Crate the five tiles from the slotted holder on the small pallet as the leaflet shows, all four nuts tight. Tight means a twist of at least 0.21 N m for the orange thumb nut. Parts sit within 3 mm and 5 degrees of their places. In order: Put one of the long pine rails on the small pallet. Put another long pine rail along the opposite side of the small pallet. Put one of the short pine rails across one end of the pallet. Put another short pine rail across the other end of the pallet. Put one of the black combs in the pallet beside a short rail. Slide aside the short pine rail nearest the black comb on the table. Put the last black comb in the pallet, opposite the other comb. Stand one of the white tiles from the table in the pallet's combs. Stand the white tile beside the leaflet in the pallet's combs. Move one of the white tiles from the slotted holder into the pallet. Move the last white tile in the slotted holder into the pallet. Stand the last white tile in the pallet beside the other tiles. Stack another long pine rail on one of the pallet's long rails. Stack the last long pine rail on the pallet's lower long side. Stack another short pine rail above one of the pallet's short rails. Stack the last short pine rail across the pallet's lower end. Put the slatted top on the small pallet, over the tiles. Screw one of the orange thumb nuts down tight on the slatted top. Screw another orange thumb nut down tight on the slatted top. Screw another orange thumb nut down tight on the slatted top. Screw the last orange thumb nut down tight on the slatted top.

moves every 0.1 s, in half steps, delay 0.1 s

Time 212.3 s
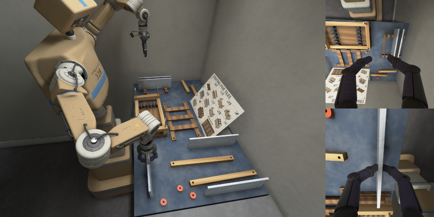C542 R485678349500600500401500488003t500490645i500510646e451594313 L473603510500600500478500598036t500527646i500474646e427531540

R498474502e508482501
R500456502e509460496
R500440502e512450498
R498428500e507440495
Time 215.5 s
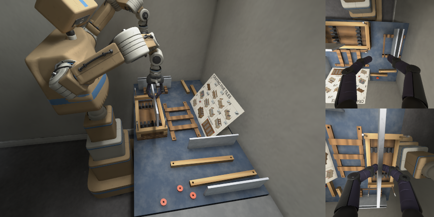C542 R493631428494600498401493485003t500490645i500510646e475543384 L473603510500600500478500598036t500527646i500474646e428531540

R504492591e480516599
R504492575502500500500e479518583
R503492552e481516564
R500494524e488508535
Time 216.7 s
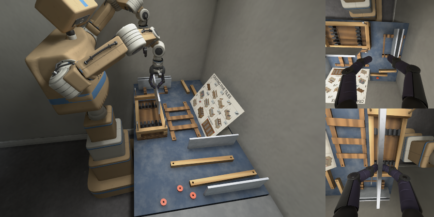C542 R494631448493600499401493484003t500490645i500510646e470546402 L473603510500600500478500598036t500527646i500474646e427531540

R497494492t500524486i500463474
R496494491
hold
hold
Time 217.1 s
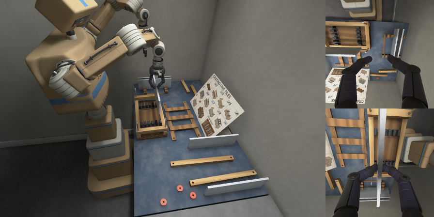C542 R494631447493600499401493485003t500490645i500510646e471546401 L473603510500600500478500598036t500527646i500474646e427531540

hold
R497508496
R497524496
R497542494
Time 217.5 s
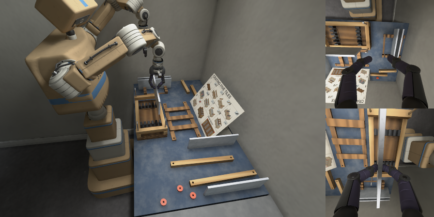C542 R494633447493600499401493485003t500490645i500510646e472548401 L473603510500600500478500598036t500527646i500474646e427531540

R497554494
R497560494502498500500
R497562496
R497564496502500500500
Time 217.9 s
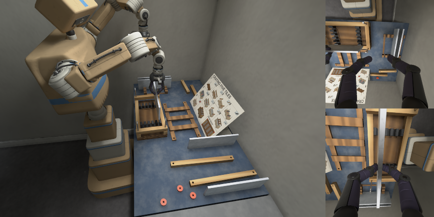C542 R494645447493600499402493484003t500490645i500510646e475556401 L473603510500600500478500598036t500527646i500474646e427531540

R497560496
R497546496502500500500
R495534497
R495514497502500500500
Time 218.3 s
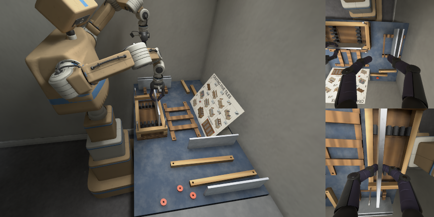C542 R494658447493600500402493484003t500490645i500510646e477564402 L473603510500600500478500598036t500527646i500474646e427531540

hold
hold
hold
hold
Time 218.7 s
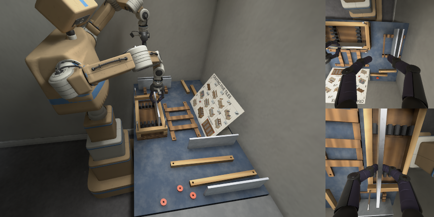C542 R494660447493600500402493484003t500490645i500510646e477565402 L473603510500600500478500598036t500527646i500474646e427531540

hold
hold
R500490498
hold
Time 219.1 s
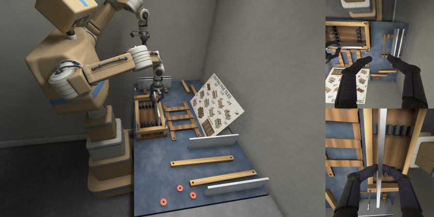C542 R494660447493600500402493484003t500490645i500510646e477564402 L473603510500600500478500598036t500527646i500474646e427531540

hold
hold
R496494501
R497496505500500498500
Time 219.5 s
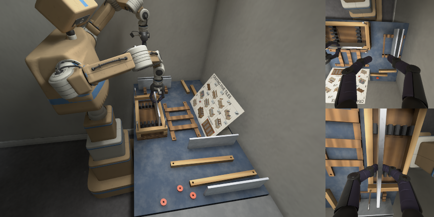C542 R494659447493600500402493484003t500490645i500510646e477564402 L473603510500600500478500598036t500527646i500474646e427531540

R499500504499500496500
R498502500
R498504498
R497502496
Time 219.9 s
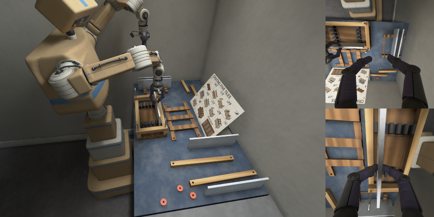C542 R494661448495600500401495484003t500490645i500510646e476566403 L473603511500600500478500598036t500527646i500474646e427531540

R497502496
R498502498
R498502498
hold
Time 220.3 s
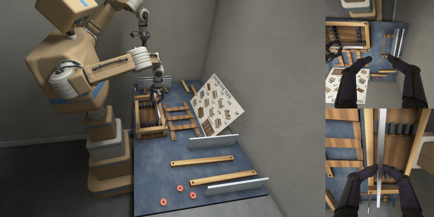C542 R494663448495600500401495484003t500490645i500510646e476567404 L473603510500600500478500598036t500527646i500474646e427531540

hold
hold
R497498496
R497506496
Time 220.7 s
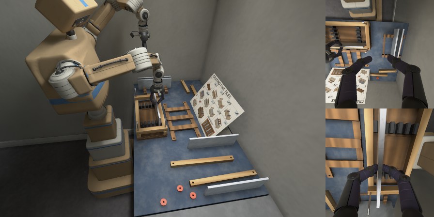C542 R494664448495600500401495484003t500490645i500510646e477568404 L473603510500600500478500598036t500527646i500474646e427531540

R498510498
R498510498
R498506498
R495504497
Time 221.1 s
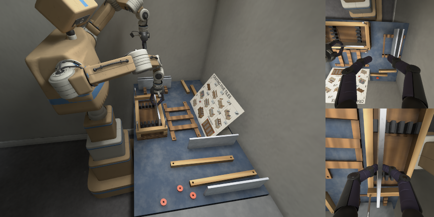C542 R494667448495600500401495484003t500490645i500510646e477570404 L473603510500600500478500598036t500527646i500474646e427531540

R495500497
hold
hold
R497492496
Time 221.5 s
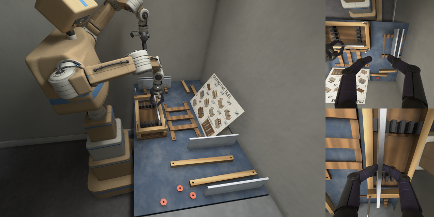C542 R494668448495600500401495484003t500490645i500510646e477570404 L473603510500600500478500598036t500527646i500474646e427531540

hold
hold
hold
R498498498t500521489i500467478
Rt500509496i500485493
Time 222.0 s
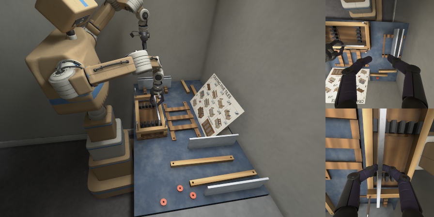C542 R494668448495600500401495484003t500490645i500510646e477570404 L473603510500600500478500598036t500527646i500474646e427531540

Rt500499500i500501500
Rt500497500i500503500
Rt500497500i500503500
hold
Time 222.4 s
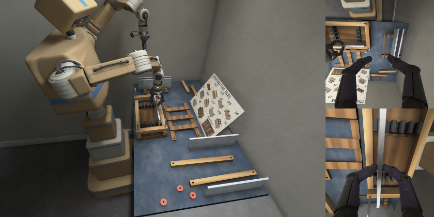C542 R494668448495600500401495484009t500487646i500513646e476571404 L473603510500600500478500598036t500527646i500474646e428531540

hold
Rt500499500i500501500
Rt500499500i500501500
Rt500499500i500502500
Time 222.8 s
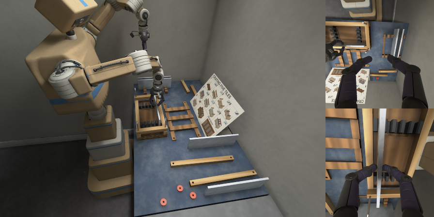C542 R494668448495600500401495484012t500485646i500514646e476571404 L473603510500600500478500598036t500527646i500474646e428531540

Rt500499500
R497496496
R497488496
R498476498
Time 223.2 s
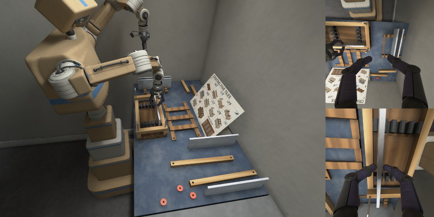C542 R494667448495600500401495484014t500484646i500515646e477570404 L473603510500600500478500598036t500527646i500474646e428531540

R498452498
R498428498
R497424496
R495438497
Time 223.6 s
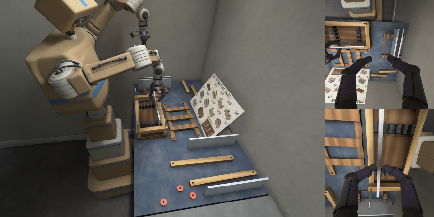C542 R494655448495600500401495484014t500484646i500516646e476562402 L473603510500600500478500598036t500527646i500474646e428531540

R497460496
hold
hold
hold
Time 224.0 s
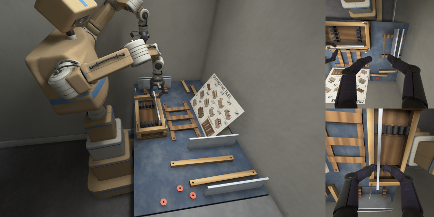C542 R494651448495600500401495484014t500484646i500516646e476559402 L473603510500600500478500598036t500527646i500474646e428531540

hold
hold
B501498502
B505488509
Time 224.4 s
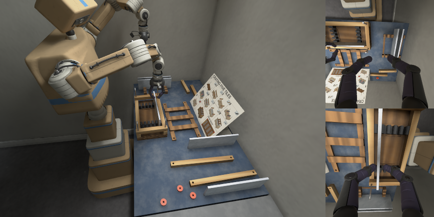C542 R494651448495600500401495484014t500484646i500516646e476559402 L473603511500600500478500597036t500527646i500474646e428531540

B512474520
B519461531
B524452539
B525450540
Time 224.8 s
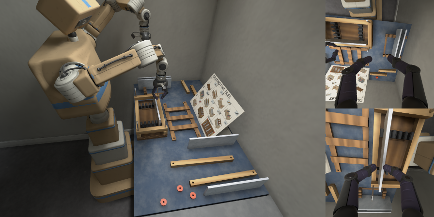C542 R504651444495600499403495476014t500484646i500516646e489559396 L477603504500600500470500595036t500527646i500474646e430531529

B523454537
B519462531
B512476519
hold
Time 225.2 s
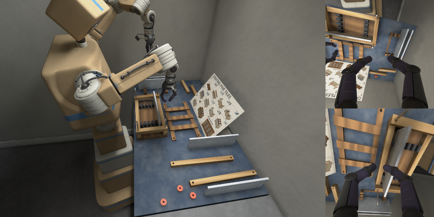C542 R514651440494600499406494468014t500484646i500516646e503559392 L483603498500600500462500593036t500527646i500474646e432531520

R492496502
hold
hold
hold
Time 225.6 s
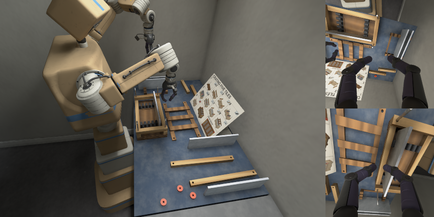C542 R513651441495600499406495467014t500484646i500516646e503559392 L482603499500600500462500592036t500527646i500474646e433531520

hold
hold
hold
hold
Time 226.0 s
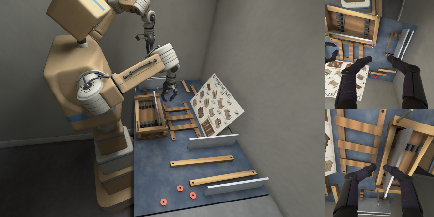C542 R514651440495600499406495467014t500484646i500516646e503559392 L483603498500600500462500592036t500527646i500474646e433531520

hold
R518498480504514500500t500496500i500503500
R542498461506532498500
R569498439510554496500
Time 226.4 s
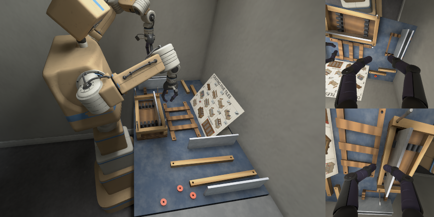C542 R518651437495600501403496477019t500481646i500517646e506559387 L482603499500600500462500592036t500527646i500474646e433531520

R585496425514566496500
R595496415516574496500
R597498415514576496500
R597498417512576494500
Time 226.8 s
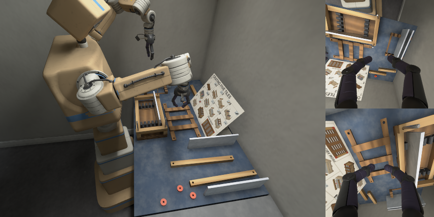C542 R537651422502599512404498527021t500480646i500518646e515562366 L483603498500600500462500592036t500527646i500474646e433531520

R593498419512574492500
R593496421510574490500
R593496421510574488500e503508452
R593498421508574486500e502508466
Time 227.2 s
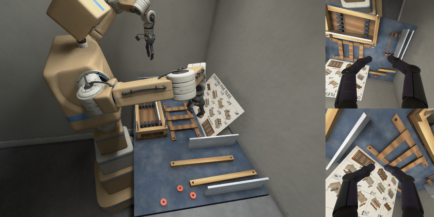C542 R557651405515598516431499572021t500480646i500518646e517565352 L483603498500600500462500592036t500527646i500474646e433531520

R593498423506574484500e502516478
R589504425504572486500
R581510431504568486500
R559532449504550490500
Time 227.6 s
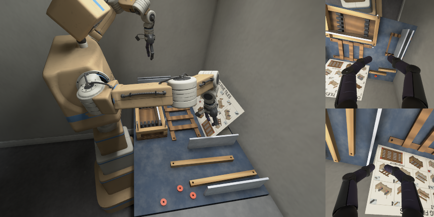C542 R577652390530595508475500597021t500480646i500518646e517569349 L483603498500600500462500592036t500527646i500474646e433531520

R536552470502530492500
R514556488500512494500
R500548498
R496528502
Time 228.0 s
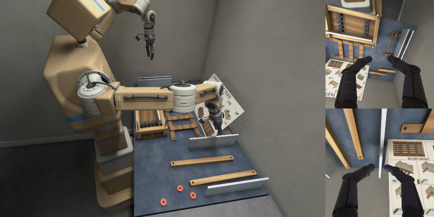C542 R582663385534594504489500599021t500480646i500518646e518577351 L483603498500600500462500592036t500527646i500474646e433531520

hold
R496498500500500500500
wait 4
R494496502
hold
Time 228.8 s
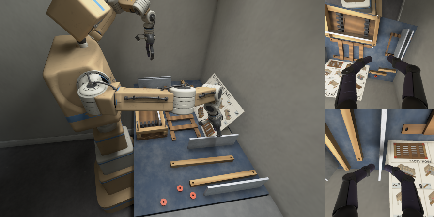C542 R582665385534594504489500599021t500480646i500518646e518578351 L483603498500600500462500592036t500527646i500474646e433531520

R494496502
hold
hold
hold
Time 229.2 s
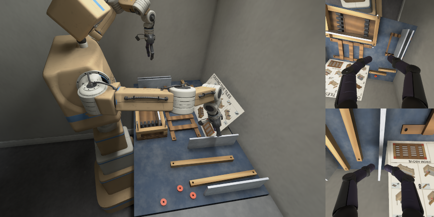C542 R582664386534594504489500599021t500480646i500518646e518578351 L483603498500600500462500592036t500527646i500474646e433531520

R496518502
R496540502
R494550502
R496542500
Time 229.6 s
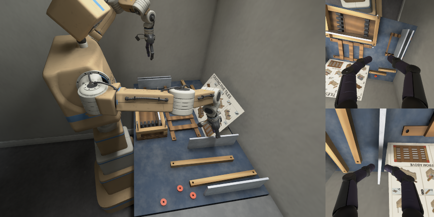C542 R582671386534594504489500599021t500480646i500518646e518582354 L483603498500600500462500592036t500527646i500474646e433531520

R496530500
R496520500
R494510500
hold
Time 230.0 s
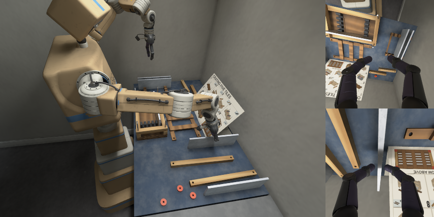C542 R582677386534594504489500599021t500480646i500518646e517586355 L483603498500600500462500592036t500527646i500474646e433531520

hold
hold
Rt500505500i500496500
hold
Rt500505500
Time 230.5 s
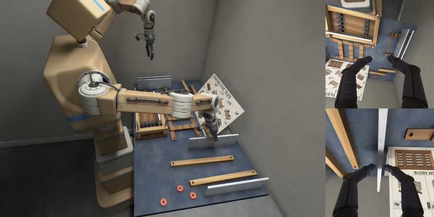C542 R581677386534594504489500599015t500484646i500516646e517586355 L483603498500600500462500592036t500527646i500474646e433531520

Rt500505500i500496500
Rt500505500i500496500
Rt500505500
Rt500499500i500496500
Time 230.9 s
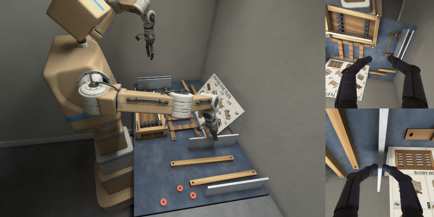C542 R581677386534594504489500599007t500489646i500513646e517586355 L483603498500600500462500592036t500527646i500474646e433531520

Rt500509495i500487494
Rt500519490i500473485
Rt500527484i500465476
Ri500466478
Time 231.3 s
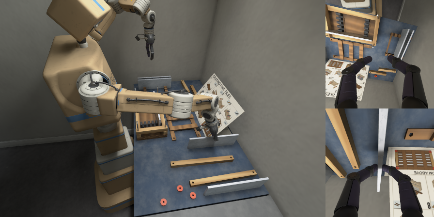C542 R582677386534594504489500599003t500491645i500510645e517586355 L483603498500600500462500592036t500527646i500474646e433531520

R496494500
Ri500465478
Rt500525486
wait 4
R496492500
hold
hold
R496484500
R496472498
R496454500
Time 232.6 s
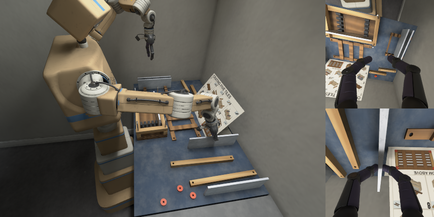C542 R582676386534594504489500599003t500491645i500511646e517585354 L483603498500600500462500592036t500527646i500474646e433531520

R496442500
R494428500
R494422500e500454496
R494422502e500452500
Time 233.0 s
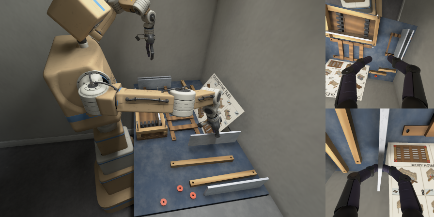C542 R582665386534594504489500599003t500491645i500511646e518577351 L483603498500600500462500592036t500527646i500474646e433531520

R496426500
R494426500
R496424502
R496424502
